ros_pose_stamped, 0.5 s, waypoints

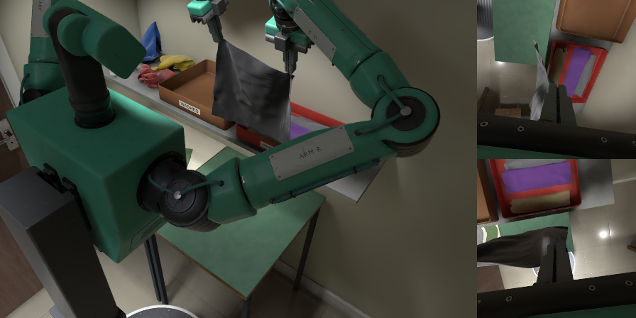R 497 -198 1542, 26 1 -97, 0 -100 -1, 2. L 500 44 1552, 26 -10 -96, 97 3 26, 2. Base. Camera -263 -590 1960, 61 44 -66, 60 -80 3
right_pose: {position: {x: 0.4967, y: -0.1980, z: 1.5415}, orientation: {x: -0.991, y: 0.001, z: -0.132, w: 0.003}}
right_gripper: {position: 0.0017}
left_pose: {position: {x: 0.4995, y: 0.0437, z: 1.5522}, orientation: {x: 0.693, y: 0.707, z: 0.057, w: 0.129}}
left_gripper: {position: 0.0017}
base: {forward: 0.0000, left: 0.0000, turn_left: 0.000}

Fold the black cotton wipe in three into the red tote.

right_pose: {position: {x: 0.5556, y: -0.2333, z: 1.5208}, orientation: {x: -0.990, y: -0.004, z: -0.140, w: 0.004}}
right_gripper: {position: 0.0000}
left_pose: {position: {x: 0.5619, y: 0.0115, z: 1.5311}, orientation: {x: 0.692, y: 0.704, z: 0.071, w: 0.143}}
left_gripper: {position: 0.0000}
